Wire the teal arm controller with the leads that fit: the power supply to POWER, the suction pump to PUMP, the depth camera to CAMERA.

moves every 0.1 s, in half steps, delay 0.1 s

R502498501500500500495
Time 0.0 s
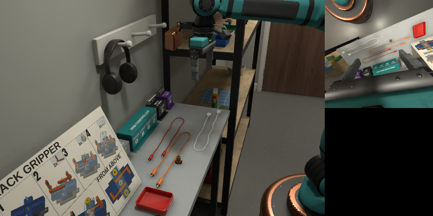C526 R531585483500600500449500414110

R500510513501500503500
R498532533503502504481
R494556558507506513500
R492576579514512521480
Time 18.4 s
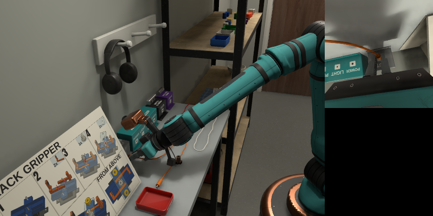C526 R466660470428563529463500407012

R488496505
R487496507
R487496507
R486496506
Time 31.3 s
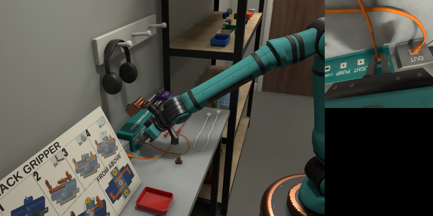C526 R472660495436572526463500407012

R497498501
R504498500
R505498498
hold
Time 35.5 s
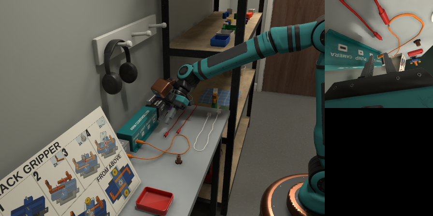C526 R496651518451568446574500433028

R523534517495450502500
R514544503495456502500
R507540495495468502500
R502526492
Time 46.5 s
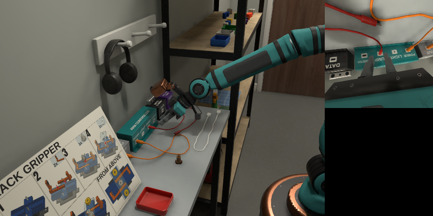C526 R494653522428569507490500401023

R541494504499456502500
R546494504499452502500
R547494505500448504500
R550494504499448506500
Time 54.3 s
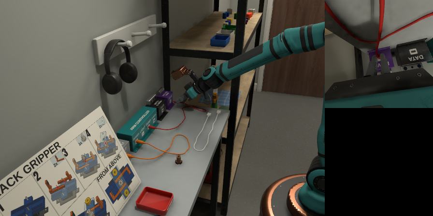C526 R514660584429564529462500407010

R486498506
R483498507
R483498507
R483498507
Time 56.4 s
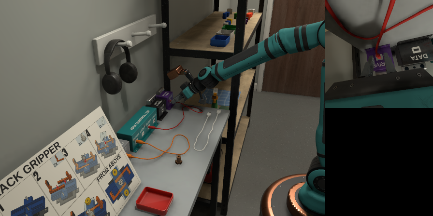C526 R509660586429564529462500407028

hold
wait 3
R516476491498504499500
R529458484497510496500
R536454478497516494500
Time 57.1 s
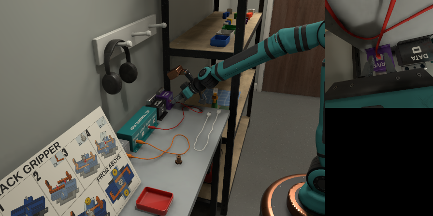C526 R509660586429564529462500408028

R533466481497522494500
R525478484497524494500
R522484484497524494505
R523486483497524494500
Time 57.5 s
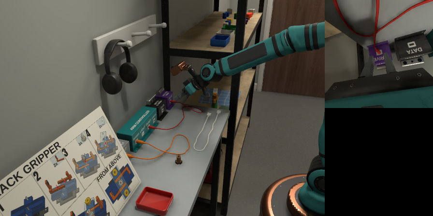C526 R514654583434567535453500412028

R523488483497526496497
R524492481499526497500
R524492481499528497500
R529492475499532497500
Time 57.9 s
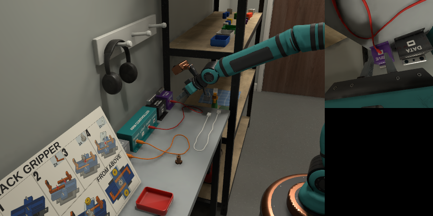C526 R518652580441569542441500419030

R535492469498538499500
R541494465500544500500
R545494463502548501500
R546494461502552501505
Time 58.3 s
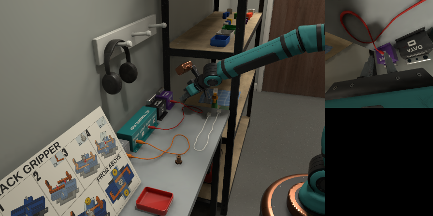C526 R523652576451570552427500431030

R547494459502552501503
R547496459502552501500
R547498459503552499500
R547500459503552499500
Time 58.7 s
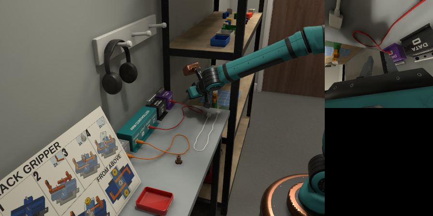C526 R530651569467569564411499454033

R547500457503552499500
R547500457503552499500
R547500457503552499500
R547502457503552499500
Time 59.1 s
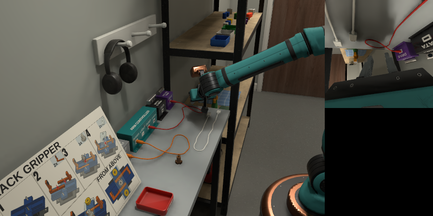C526 R537651563486568572402500481033

R547506457503552499500
R547512462503552499500
R545522467503552499500
R539536482502548496500
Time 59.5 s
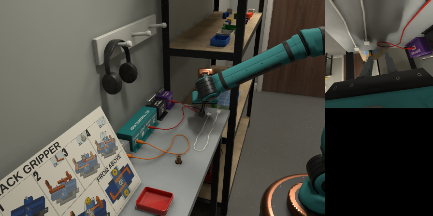C526 R544652557506566575400499509033

R530546495502542496500
R519540503501530498500
R512526504
hold
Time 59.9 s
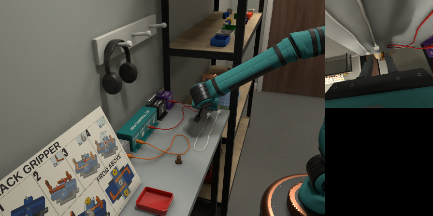C526 R549658555524565572405499532033

hold
hold
hold
hold
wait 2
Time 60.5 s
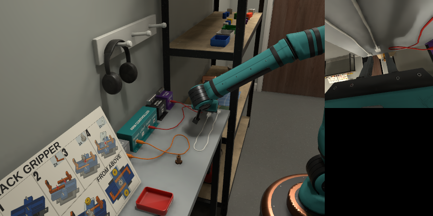C526 R550659555526565571406499535033

R504510509
R509520518500502500500
R510530523
R511532522500504500500
R509526516
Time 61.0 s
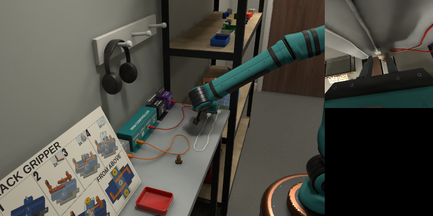C526 R551663558527565571407500536033

R508520511
R503512506500500500500
hold
R502500501
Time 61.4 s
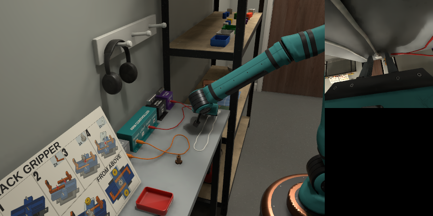C526 R552666559528565571407500536033

R503498499500500500466
hold
hold
R502498501
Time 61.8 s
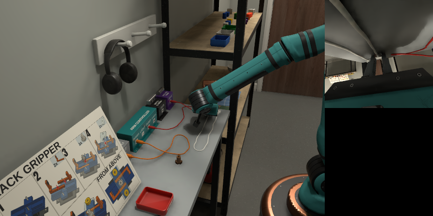C526 R552666559528565571407500536017

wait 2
R496482498
R490464493
R485444490
R481436488
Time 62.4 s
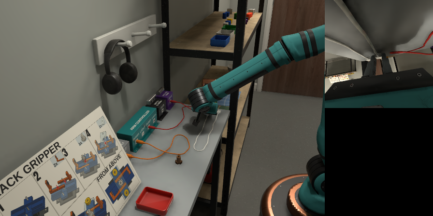C526 R551664559528565571407500536017

R486450493
hold
hold
hold
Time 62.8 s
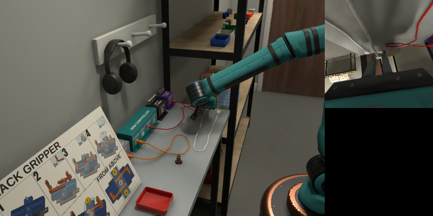C526 R548656558528565571407500536017

hold
R489492494500488500500
R475486487500476500500
R460478481500462500500
R451476477500454500500
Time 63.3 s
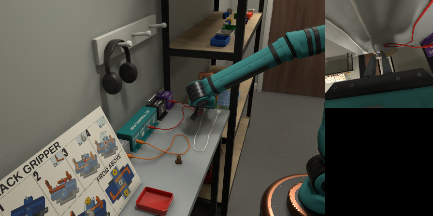C526 R546655557523565573405500530017

R445478476499450502500
R442480474499448502500
R442484474499448502500
R440488473499448502500
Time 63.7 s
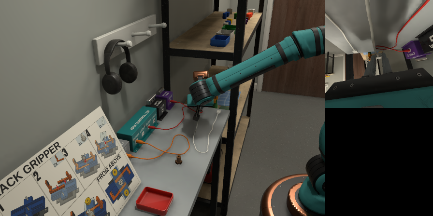C526 R537652553503565576400500504017

R441490471499448502500
R441492471501448503500
R441494471501446503500
R441496471501446503500
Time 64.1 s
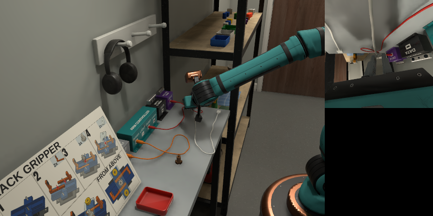C526 R528651548482565574403500476017

R439498470499446502500
R439498470499448502500
R441500471499448502500
R441500471499448502500
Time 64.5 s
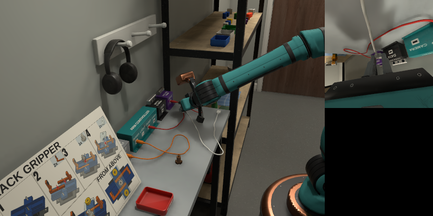C526 R516651543459565564416500446017

R441502471499448502500
R441504471499448502500
R442508469499448502500
R443514470499448502500
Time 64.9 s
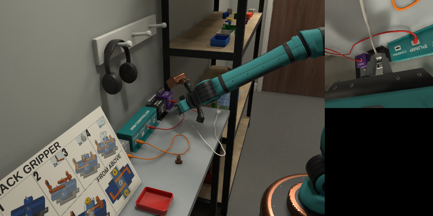C526 R508652539445565552431500427017

R447522472499448502500
R449528477499450502500
R446530487499460502500
R445528501499472502500
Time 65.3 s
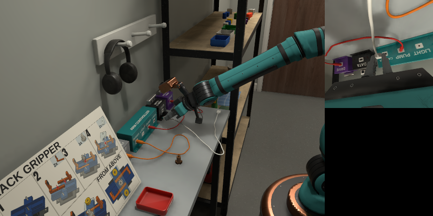C526 R499656534433565535454500411017

R459520505
R477512506
hold
R500498500
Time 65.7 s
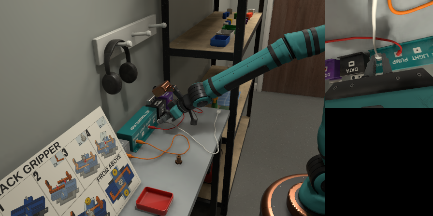C526 R493660535430565528462500407017

hold
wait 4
R499498502
R496498503
R491498504
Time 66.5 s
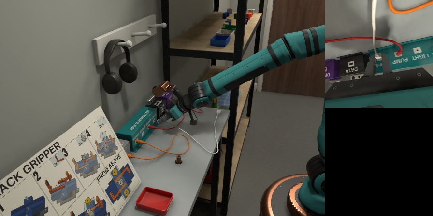C526 R492660535430565528462500407017

R489498503
R488496505
R488496505
R487498507
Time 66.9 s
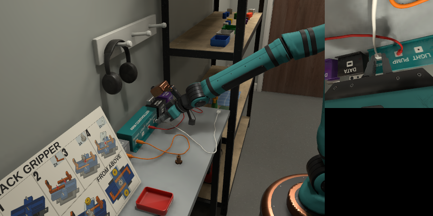C526 R491660535430565528462500407017

R486498506
R483498507
R482498509
hold
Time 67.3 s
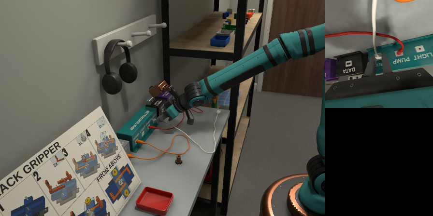C526 R489660536430566529462500407017

hold
hold
R496496503
R503496499
R505496498
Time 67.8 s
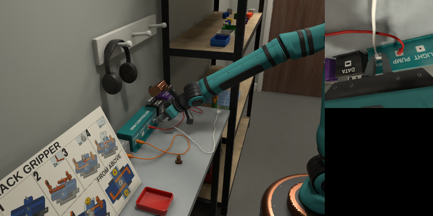C526 R489660536430566528462500407017

hold
hold
hold
R503496499500500500517
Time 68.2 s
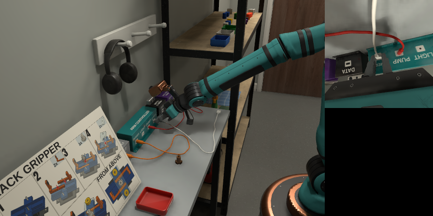C526 R489660536430565528462500407017

R502496501
hold
hold
hold
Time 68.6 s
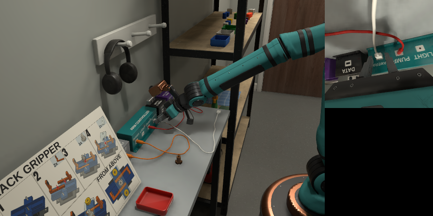C526 R489659536430565528462500407034

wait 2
R522476498500506500500
R543458496500512500500
R565448501500526500500
R577456509500536500500
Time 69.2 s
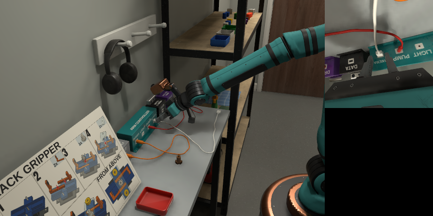C526 R492656536431565531459500409034

R583472519501546498500
R584482526501550498500
R584488529501552498500
R586492530498552499500
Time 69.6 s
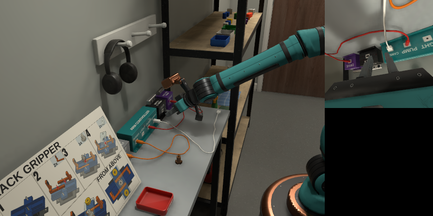C526 R505652539440566546439500421034

R587496528498552499500
R587496528498552499500
R587498528499552497500
R586498530499552497500
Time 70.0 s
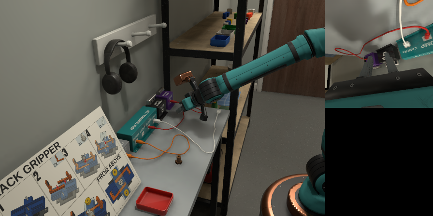C526 R518651543455566560419499441034

R589500529499552497500
R589498529499552497500
R589500529499552497500
R587500528499552497500
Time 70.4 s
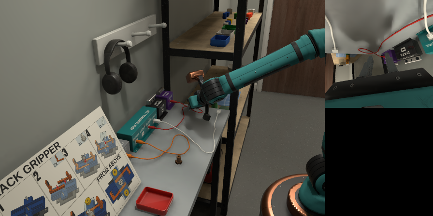C526 R532651548474567569406499466034

R587500528496552498500
R587500528496552498500
R588502526496552498500
R586504525499552497500
